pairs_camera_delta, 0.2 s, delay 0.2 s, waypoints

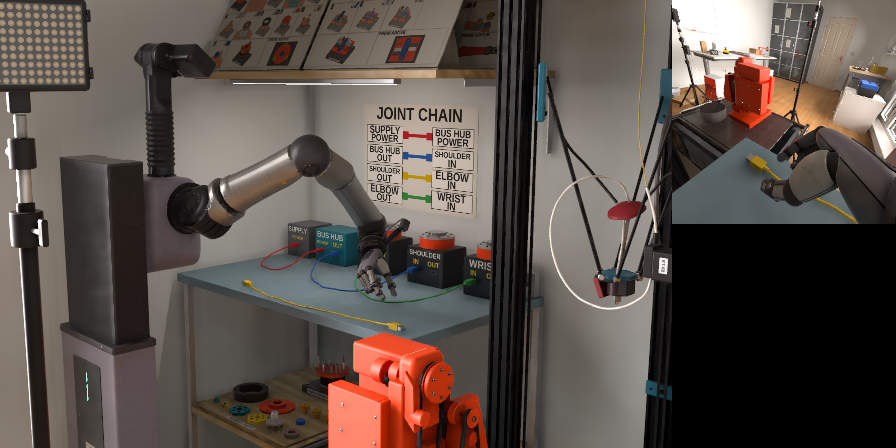R 115 156 1879, 48 84 -25, -64 14 -75, 16, tips 13 19 105, 13 60 106, 6 37 62, -8 34 55. Base. Camera 1401, 0 -99 -17

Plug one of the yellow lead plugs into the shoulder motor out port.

position x=-19 y=+7 z=-18 rotation rx=-0.5 ry=+7.8 rz=+1.9 grip=-1 thumb thumb_x=+0 thumb_y=+0 thumb_z=+0 index index_x=+0 index_y=+0 index_z=+0 middle middle_x=+0 middle_y=+0 middle_z=+0 ring ring_x=+0 ring_y=+0 ring_z=+0 | base forward=+0 left=+0 turn_left=+0.1
